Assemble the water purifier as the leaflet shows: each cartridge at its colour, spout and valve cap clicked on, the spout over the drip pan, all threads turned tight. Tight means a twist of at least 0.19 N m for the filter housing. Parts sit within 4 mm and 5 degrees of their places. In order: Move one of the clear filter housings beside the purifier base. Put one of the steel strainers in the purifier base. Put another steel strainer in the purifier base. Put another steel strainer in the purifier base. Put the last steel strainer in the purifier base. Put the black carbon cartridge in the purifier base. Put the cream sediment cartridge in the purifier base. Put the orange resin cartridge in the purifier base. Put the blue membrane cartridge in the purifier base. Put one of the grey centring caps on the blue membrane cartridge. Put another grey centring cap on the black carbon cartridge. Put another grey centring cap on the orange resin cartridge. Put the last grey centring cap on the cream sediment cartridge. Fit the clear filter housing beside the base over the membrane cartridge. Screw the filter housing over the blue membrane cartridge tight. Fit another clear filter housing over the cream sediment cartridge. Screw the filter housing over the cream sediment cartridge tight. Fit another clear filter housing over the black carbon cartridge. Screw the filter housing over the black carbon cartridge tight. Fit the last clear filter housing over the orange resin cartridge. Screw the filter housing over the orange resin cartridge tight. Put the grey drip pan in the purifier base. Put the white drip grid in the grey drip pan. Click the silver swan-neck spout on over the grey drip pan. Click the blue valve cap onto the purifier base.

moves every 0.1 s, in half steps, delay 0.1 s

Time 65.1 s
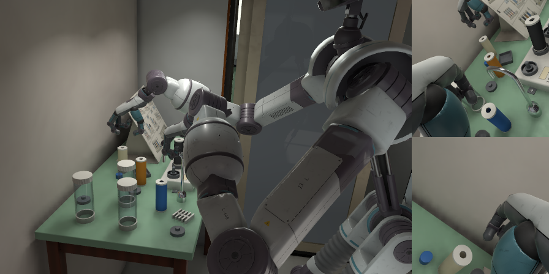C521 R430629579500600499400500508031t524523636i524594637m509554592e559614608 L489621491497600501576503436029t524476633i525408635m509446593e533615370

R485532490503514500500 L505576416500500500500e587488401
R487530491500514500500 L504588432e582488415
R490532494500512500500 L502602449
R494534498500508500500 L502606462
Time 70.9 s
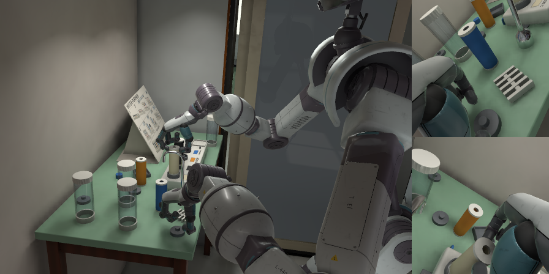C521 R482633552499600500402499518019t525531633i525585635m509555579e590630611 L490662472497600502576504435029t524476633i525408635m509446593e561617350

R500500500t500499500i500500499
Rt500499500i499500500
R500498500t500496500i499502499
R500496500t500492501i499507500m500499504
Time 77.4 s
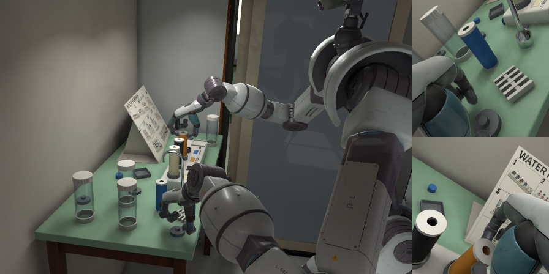C521 R488633596497600501402496519018t525531634i526583636m509556579e617615632 L490662472496600502576504435029t524476633i525408635m509446593e561617350

Rt500499500i500501500
hold
R500500500t500499499
Rt500498500i500501500
Rt500494501i500505500m500500501
R500494500t499491503i498510500m500499506
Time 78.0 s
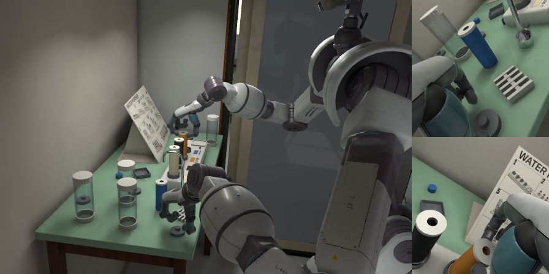C521 R488633596497600501402496519022t524528634i526586636m509556579e617615632 L490662472497600502576504435029t524476633i525408635m509446593e561617350

R500476500t499493503i498509501m500498509
R498456490t500498501i499504501m500498509
R493448457500496500500t500501499m500500507
R486450419500492500500m500501505
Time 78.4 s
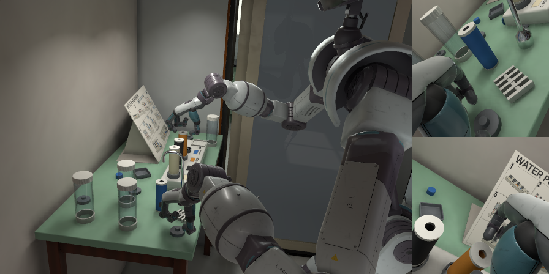C521 R488627594496600501402496519033t524521637i524594637m509554588e613614632 L490662472496600502576504435029t524476633i525408635m509446593e561617350

R485460396501492498500t500501499m500501504
R483468389500492497500
R483474389500492497500i499500500
R483474389498490499500
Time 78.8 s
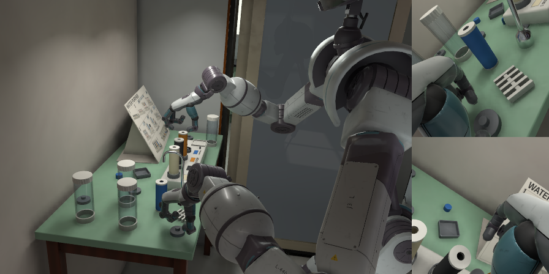C521 R485619573497600501401497513032t524522635i525594637m509555593e595619625 L490662472496600502576504436029t524476633i525408635m509446593e561617350

R484476388498490499500
R483480386498492499500
R481482388500492497500
R483484386500490497500
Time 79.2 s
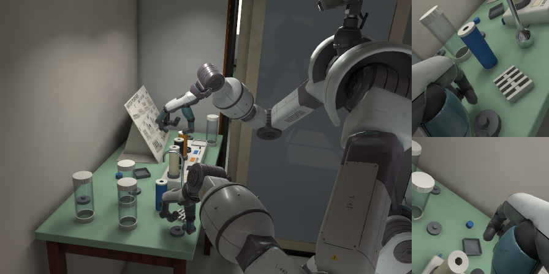C521 R482615550498600500400498507032t524522635i524594637m509555593e577623613 L490662472496600502576504435029t524476633i525408635m509446593e561617350

R483490386500490500500
R484500388500492500500
R484514390498492499500e443512434
R485530393498492499500
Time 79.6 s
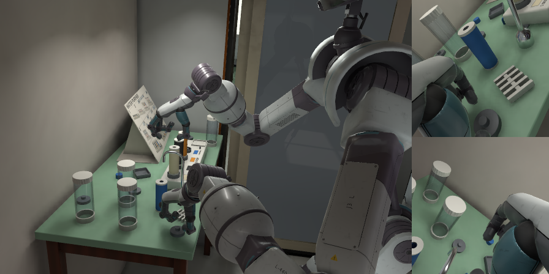C521 R478613527499600501400499501032t524522635i524594637m509555593e562625598 L490662472496600502576504435029t524476633i525408635m509446593e561617350

R486556407498492499500
R489576424500490500500
R493590451500492500500
R497592473499494502500
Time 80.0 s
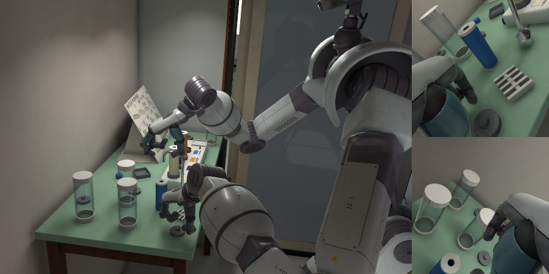C521 R475626509500600501400500494032t524522635i524594637m509555593e561631588 L490662472497600502576504435029t524476633i525408635m509446593e561617350

R499576492
R501556498
R500530503e516506509
Re506500508
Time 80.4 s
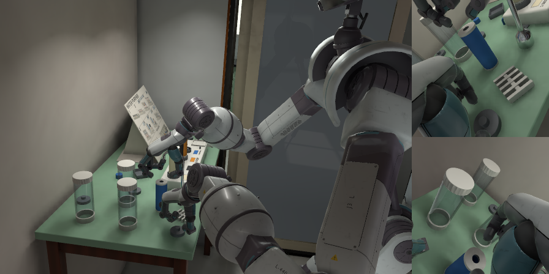C521 R475640506500600501400500493032t524522635i524594637m509555593e567635589 L490662472496600502576504435029t524476633i525408635m509446593e561617350

hold
hold
R500514500498500499500t501504498i501496498
R500528500t500507498i501493498
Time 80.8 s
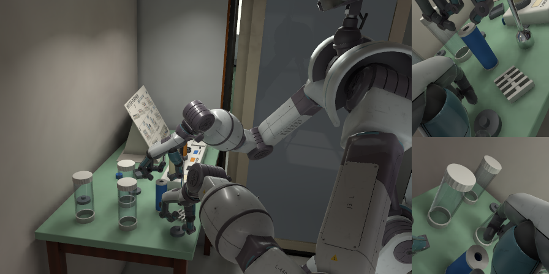C521 R475640506500600500400500493031t524522635i524594637m509555593e568635589 L490662472496600502576504435029t524476633i525408635m509446593e561617350

R500532500t500510499i501490499
R500526500t500509499i501495500
R500516500t500505500
R500510500t501498500i501496498m500500499
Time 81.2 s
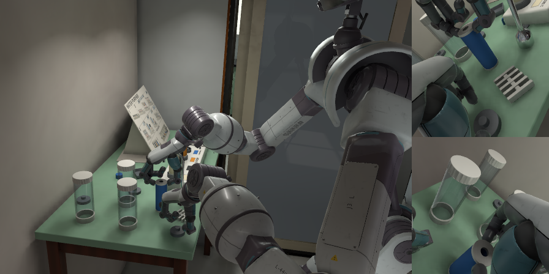C521 R475646506500600500400500492020t524531634i525587636m509555593e570636589 L490662472496600502576504435029t524476633i525408635m509446593e561617350

Rt501501499i501491496m500499496
Rt501506498i502488495
Ri501491497m500500496
R500496500t501512496i502488497m500500496
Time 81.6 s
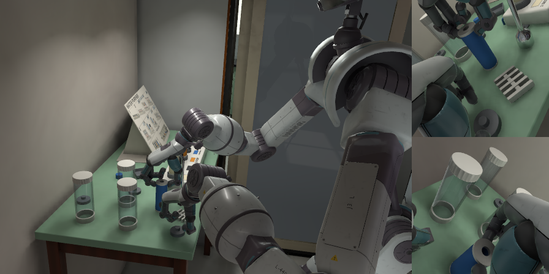C521 R475647506500600500400500493019t524529634i526583633m509554589e571636589 L490662472497600502576504435029t524476633i525408635m509446593e561617350

R500478500t501512496m500500496
R500454500t501512496m500500496
R502422501i502487496m500500496
R500400503500502500500e450468496
